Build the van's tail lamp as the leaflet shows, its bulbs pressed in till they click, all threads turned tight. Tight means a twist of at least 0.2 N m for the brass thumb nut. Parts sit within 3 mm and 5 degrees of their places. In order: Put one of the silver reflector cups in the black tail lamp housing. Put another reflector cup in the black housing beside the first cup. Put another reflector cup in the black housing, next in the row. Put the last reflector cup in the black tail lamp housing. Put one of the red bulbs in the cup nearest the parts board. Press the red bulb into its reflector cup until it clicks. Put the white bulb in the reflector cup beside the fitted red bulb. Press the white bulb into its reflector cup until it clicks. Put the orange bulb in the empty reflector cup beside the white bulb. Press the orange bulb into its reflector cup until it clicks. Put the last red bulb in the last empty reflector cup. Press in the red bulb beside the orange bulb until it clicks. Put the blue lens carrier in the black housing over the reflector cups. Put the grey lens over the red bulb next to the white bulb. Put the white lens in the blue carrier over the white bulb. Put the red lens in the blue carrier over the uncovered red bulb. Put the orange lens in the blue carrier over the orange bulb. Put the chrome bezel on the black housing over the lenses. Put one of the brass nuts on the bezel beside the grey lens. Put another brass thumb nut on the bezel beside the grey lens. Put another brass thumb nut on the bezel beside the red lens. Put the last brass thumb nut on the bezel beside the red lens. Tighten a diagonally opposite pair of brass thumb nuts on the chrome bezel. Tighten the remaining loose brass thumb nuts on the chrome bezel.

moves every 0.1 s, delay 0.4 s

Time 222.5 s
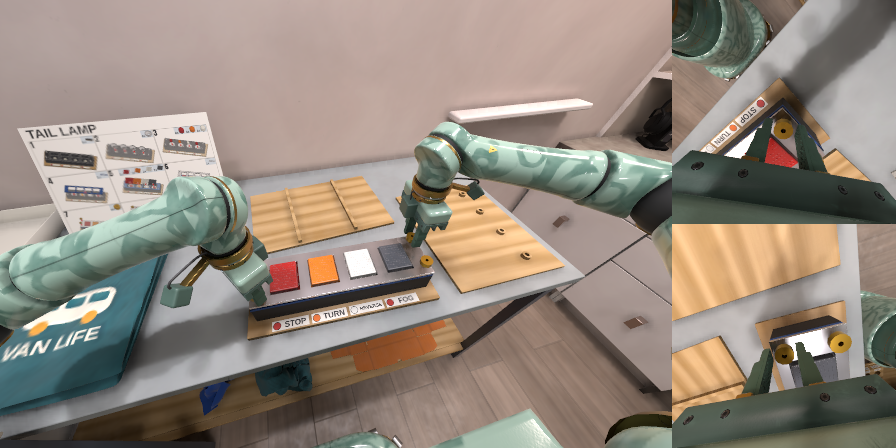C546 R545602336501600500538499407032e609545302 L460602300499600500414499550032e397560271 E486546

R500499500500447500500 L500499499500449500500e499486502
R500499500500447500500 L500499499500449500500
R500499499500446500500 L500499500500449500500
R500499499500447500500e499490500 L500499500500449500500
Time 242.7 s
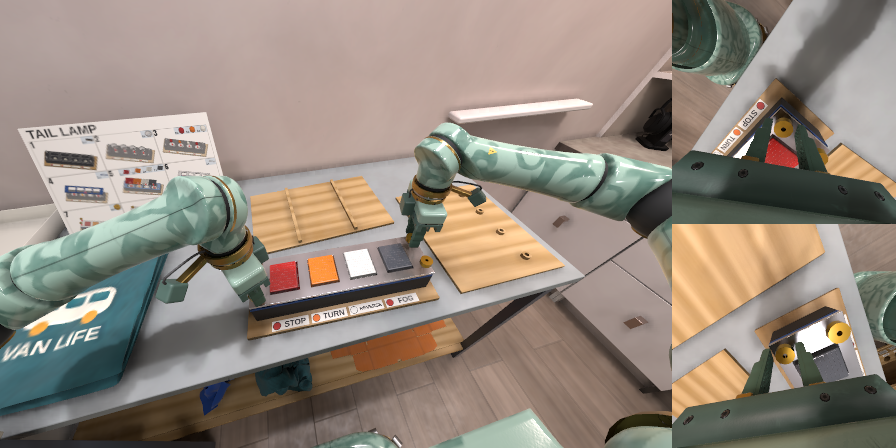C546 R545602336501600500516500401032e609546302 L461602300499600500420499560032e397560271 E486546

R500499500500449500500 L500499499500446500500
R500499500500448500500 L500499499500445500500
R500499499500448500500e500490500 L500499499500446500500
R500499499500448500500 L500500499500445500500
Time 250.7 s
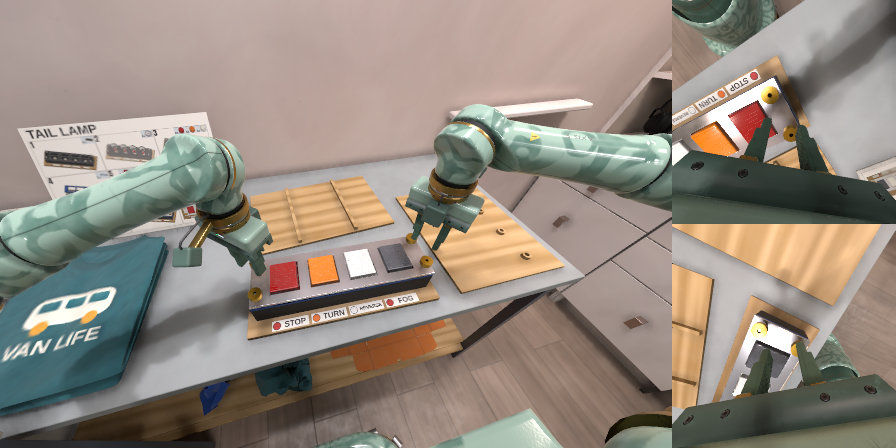C546 R547593322501600500586499450034e616539296 L458595314499600500406499533035e400552275 E486546

R500503500 L500503500
hold
hold
hold
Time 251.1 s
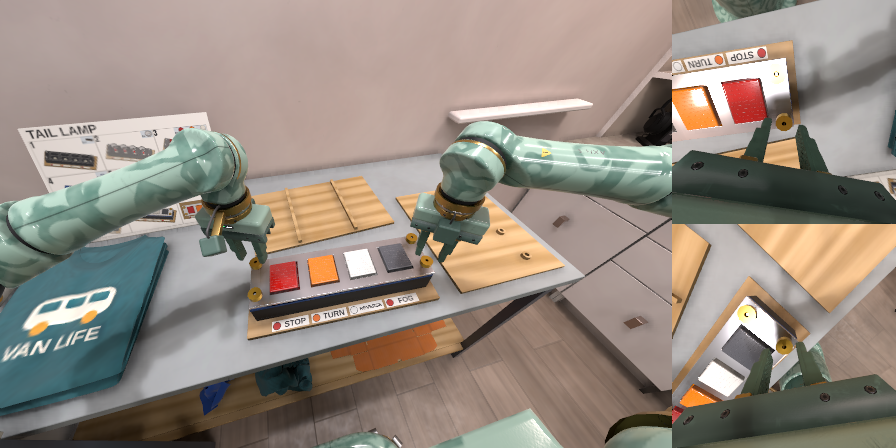C546 R548596319501600500593499462034e617540295 L457596317499600500401499515035e400552275 E486546

R500506499 L500506500
R500511499 L500511500500500499500e501514497
R500511499 L500512500
R500508499 L500508499
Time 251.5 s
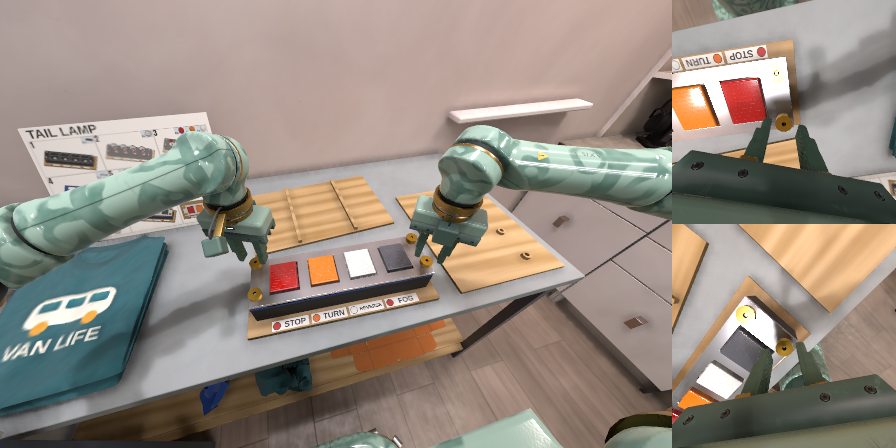C546 R548596319501600500592499462034e617541295 L457597317499600500401499515035e400552275 E486546

L501504499
hold
hold
R500500500500500500480 L500499499500500500479
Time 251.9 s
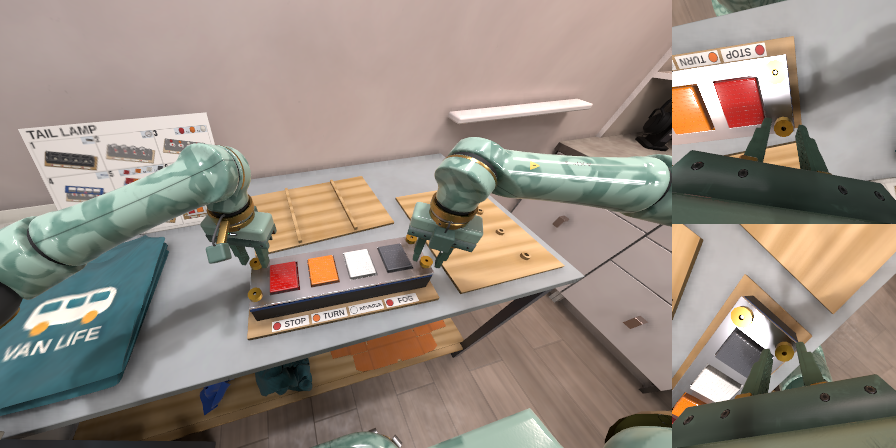C546 R548601319501600500592499462034e617543295 L457602318499600500401499515035e401557274 E486546

hold
hold
hold
hold
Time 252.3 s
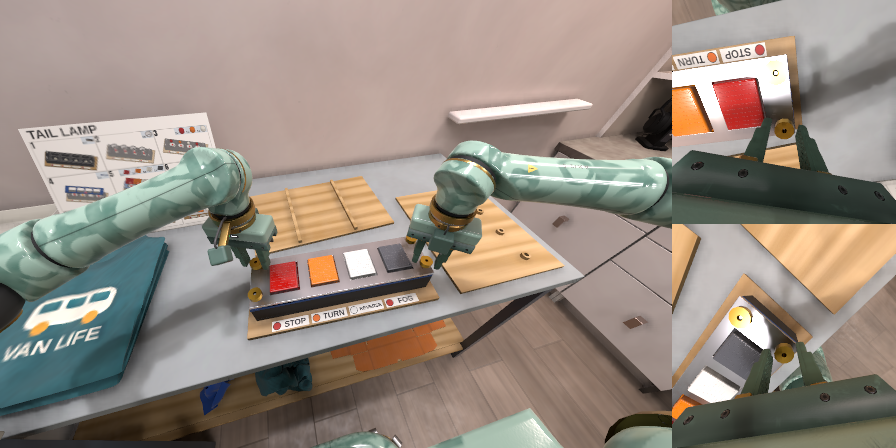C546 R548602319501600500592499462034e617543295 L457602318499600500401499515025e401557274 E486546

hold
R500499500500503500500 L500500500500503500500
R500499500500520500500 L500500500500520500500
R500499500501538500500 L500500500501538500500
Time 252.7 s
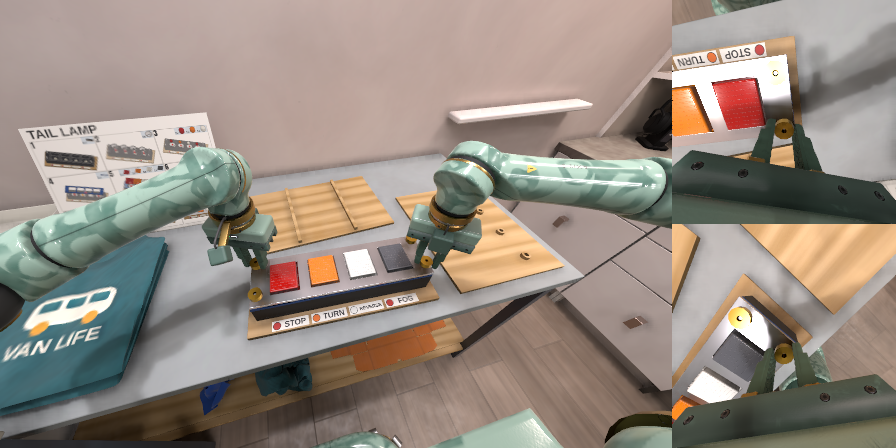C546 R548602319501600500592499462024e617543295 L457602318499600500401499515024e401557274 E486546

R500500500501546500500e502501499 L500500500501545500500
R500500500500547500500 L500500500500546500500
R500500500500547500500 L500500500500547500500
R500500500501547500500 L500500500500547499500
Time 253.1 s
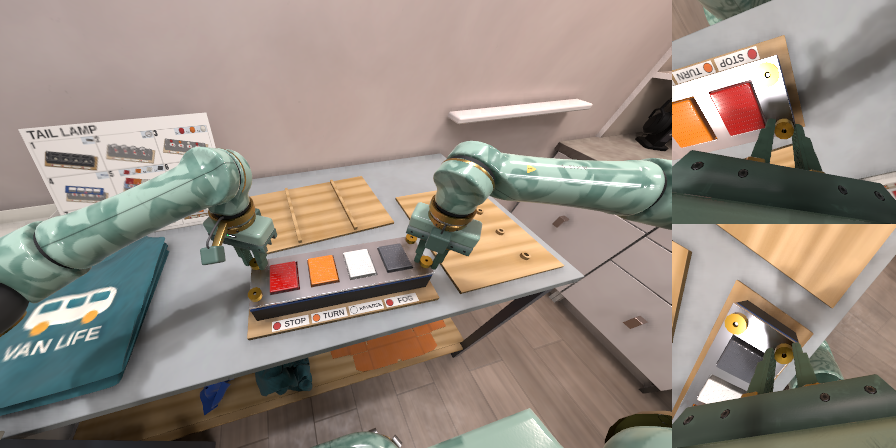C546 R548602319501600500577499436024e617544295 L457602318499600500410499544024e401560274 E486546

R500500500501547500500 L500500500500546499500
R500500500500548500500 L499500500501543500500e507516497
R500500500501548500500 L499500500500528500500
R500500501501545500500
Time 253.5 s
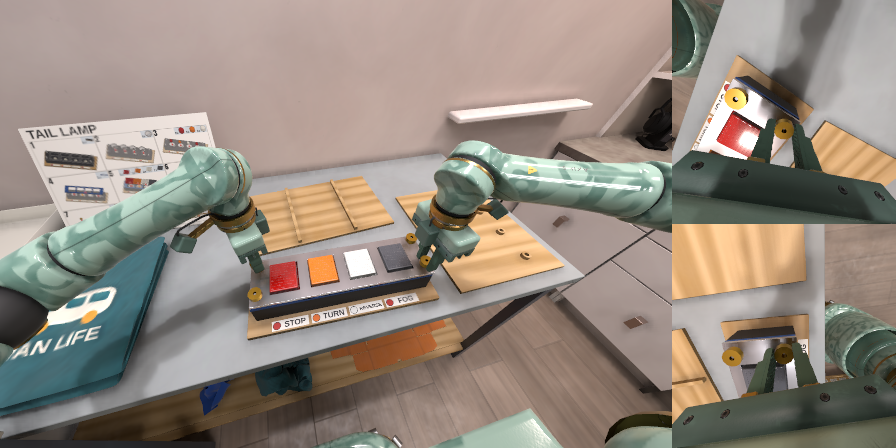C546 R548602319501600500517499402024e617545295 L457602317499600500459500591024e403565274 E486546

R500500501500528500500
hold
hold
R500500501501500500500
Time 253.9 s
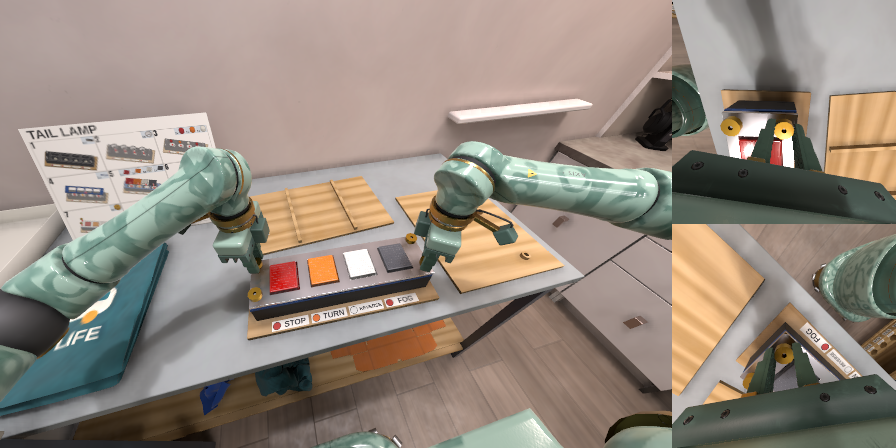C546 R548602319501600500449500414024e617548295 L457602318500600500501500600024e405569273 E486546

hold
hold
R500500501500499500510 L499500500500499500510
R500500501500499500508 L499500500500499500508
hold
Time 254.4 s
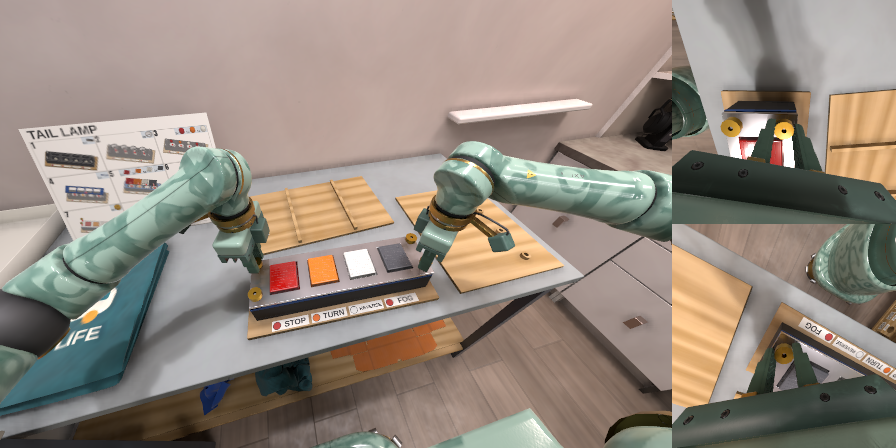C546 R548602319501600500442500419024e617548295 L457602318500600500501500600024e405569273 E486546

hold
R500500499501496500500 L501500499500496500500
R500500500501477500500 L501500500500477500500
R500499500500457500500 L500499500500457500500
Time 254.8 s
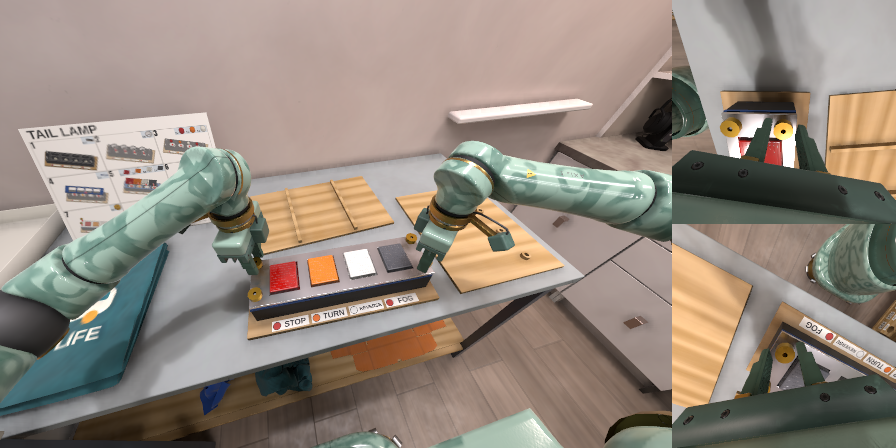C546 R548602319501600499442500418032e617548295 L457602318500600500500500600032e405569273 E486546

R500499499500448500500 L500499499500449500500
R500500499500446500500 L500499499500447500500e494486502
R500500499500446500500e500491501 L500499499500446500500
R500499500500446500500 L500500500500446500500
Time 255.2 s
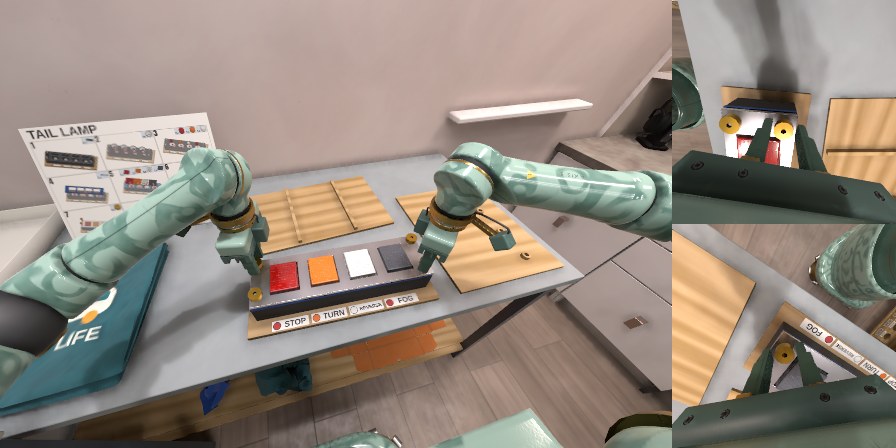C546 R548602319501600500463500407032e617547295 L457602318500600500477500597032e404566273 E486546

R500499499500446500500 L500499500500446500500
R500499499500446500500 L500499499500447500500
R500499499500446500500 L500499499500447500500
R500499500500445500500 L500499500500446500500
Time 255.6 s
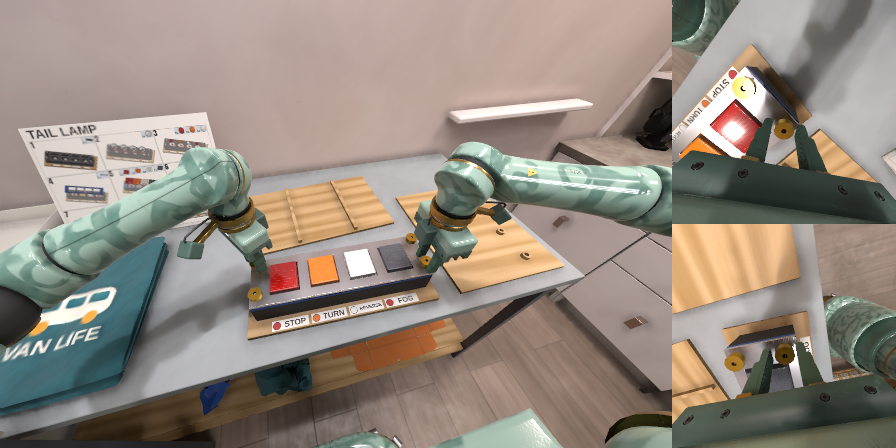C546 R548602319500600500542500409032e617544295 L457602317499600500413499550032e401559274 E486546

R500500500500445500500e499492501 L500499500500446500500e499487501
R500500499500445500500 L500500499500446500500
R500499499500446500500 L500500499500446500500
R500499500500446500500 L500499499500446500500
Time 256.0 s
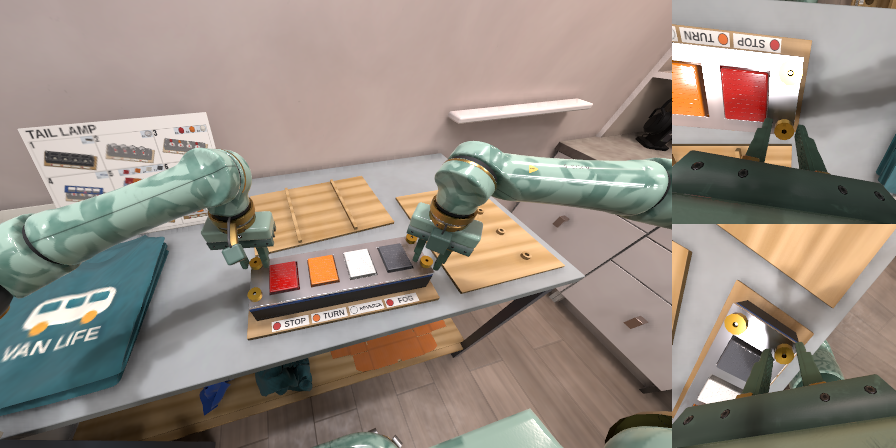C546 R548602319500600500595499469032e617542295 L457602318499600501404499472032e400552275 E486546

R500499500500446500500 L501499499499446500500
R500500499500446500500 L501499499499446500500
R500500499500446500500e501492500 L500499499500447500500
R500499500500446500500 L500500499500447500500
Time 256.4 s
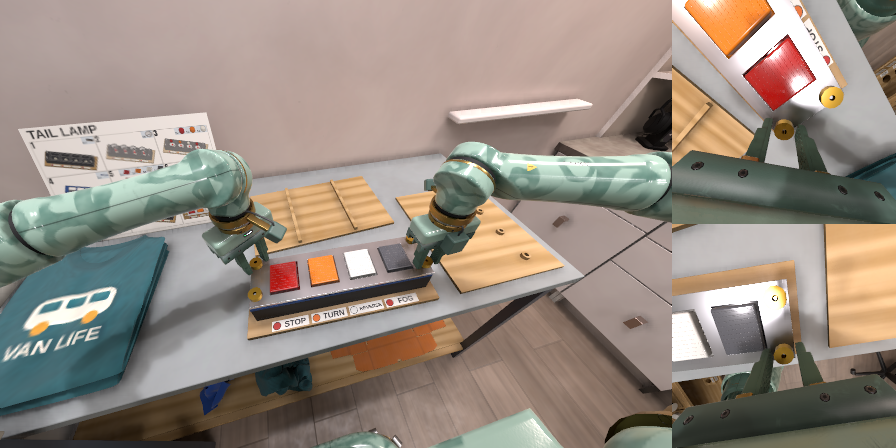C546 R548602319501600499587499549032e616539296 L457602318499600501455500411032e399546275 E486546

R500499500500446501500 L500500499500447500500
R500499499500445501500 L500499500500446501500
R500499499500446500500 L500499499500446500500
R500499499500446500500 L500499499500446500500
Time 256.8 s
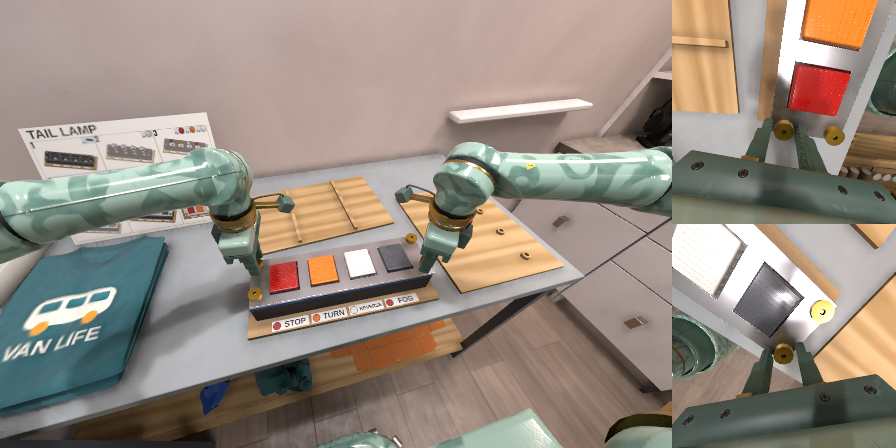C546 R548601319501600500514500599032e616536296 L457602317499600500543500410032e400539276 E486546

R500500500500445500500e497492501 L500500499500446500500
R500500500500446500500 L501500500500446500500
R500499499500446500500 L500499499500446500500
R500499499500445500500 L500499499500446500500
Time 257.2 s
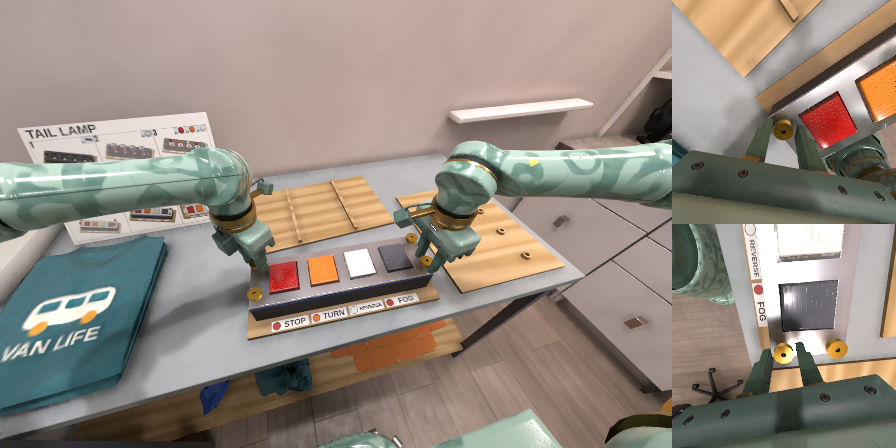C546 R548601319501600500446500584032e616534296 L457602317499600500592501460032e401531276 E486546

R500499500500446500500 L500499499500447500500
R500499500500449500500 L500499500500450501500
R500500499500468500500 L500499500500468501500
hold
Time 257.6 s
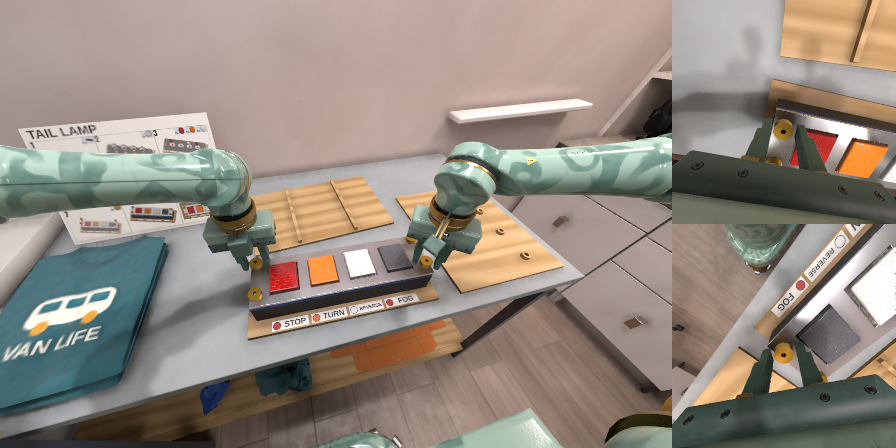C546 R548602319501600500402501517032e616532296 L457602317500600500592501540032e403525276 E486546

hold
R500499500500500500500 L500500499
hold
hold
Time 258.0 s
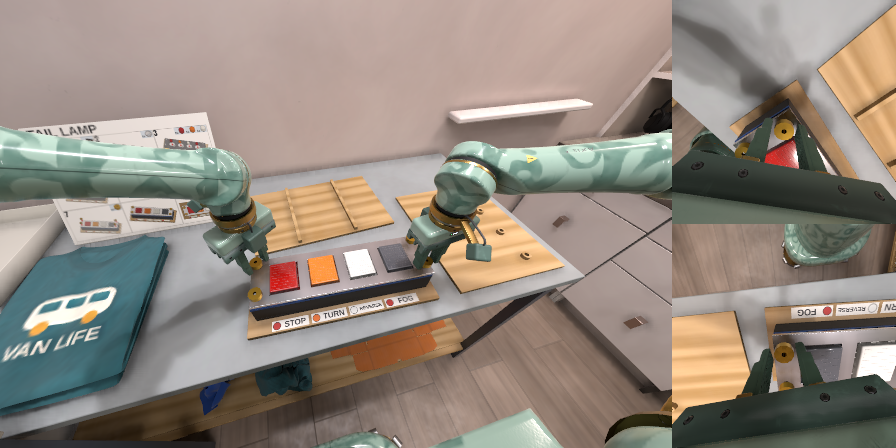C546 R548602319501600500409501460032e615531296 L457602318499600500555501584032e406520276 E486546

R500500499500500500482 L500499499500500500482
hold
hold
hold
R500499500500504500500 L500499500500504500500
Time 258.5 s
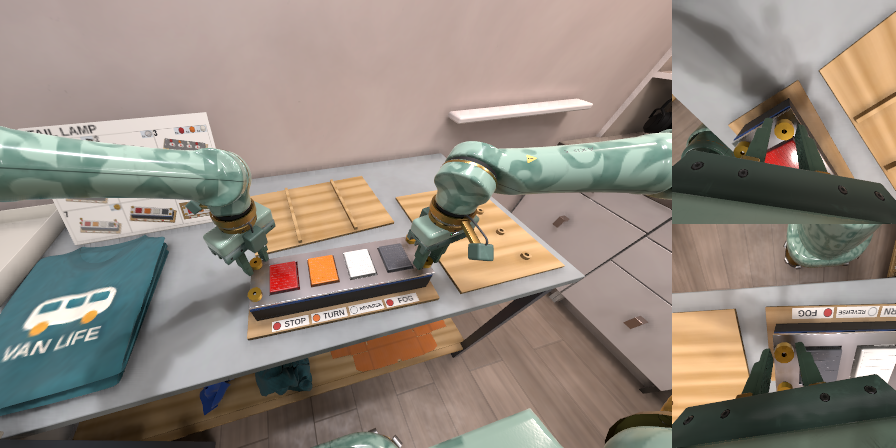C546 R548602319501600500409500459024e615531296 L457602317499600500555501584025e406520276 E486546

R500499500500523500500e500499500 L500499500500522499500
R500499500501542500500 L500499500500542499500
R500499500500551500500 L500499500500552499500
R500499500500553500500 L500499500500554499500
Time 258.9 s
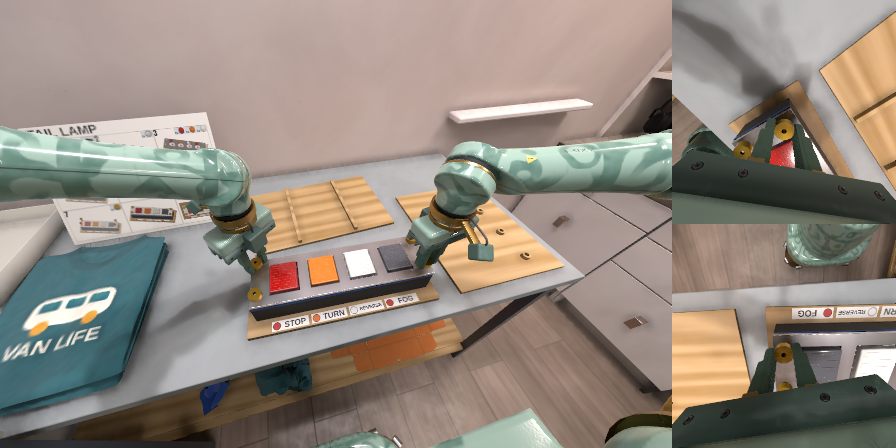C546 R548602319501600499408500461023e615531296 L457602317499600499557501582025e405520276 E486546

R500499500500553500500 L500499500500554499500
R500499500500553500500 L500499500500554499500
R500499500500553500500 L501499500500555499500
R500499500501553500500e500502500 L501498501500554499500
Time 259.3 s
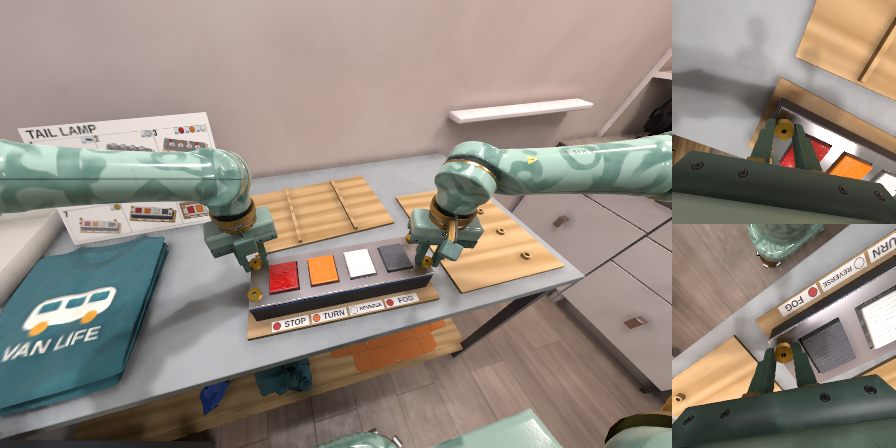C546 R548602319501600500405501531023e616532296 L457602317499600499597501525025e402527276 E486546

R500499500501554500500 L501498501500554499500
R499499500500553500500 L501498501500553499500
R499499500500552500500 L501498500500553499500
R499499500500553500500 L501498500500554499500
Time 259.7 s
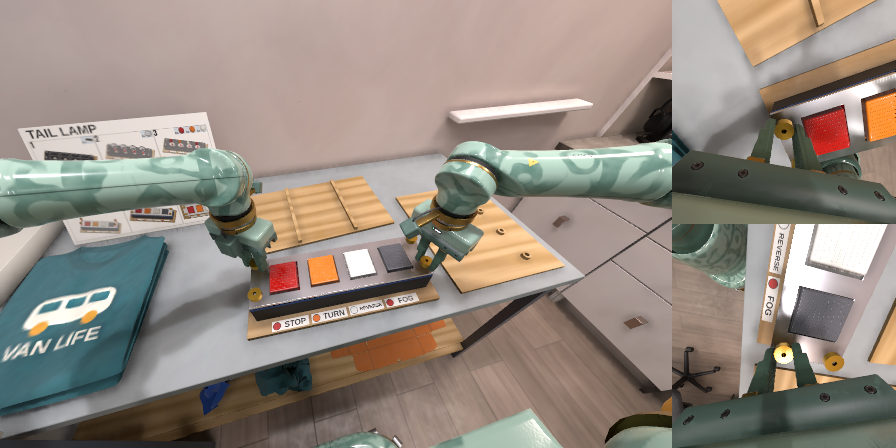C546 R549602319501600500456500590023e616535296 L457602317498600499584501446025e401534276 E486546

R500499500500554500500 L501498500500555499500
R500499501500553500500 L502498500500554499500
R500499501500553500500 L502498500500553499500
R500499501501553500500e499503500 L501498500499554499500
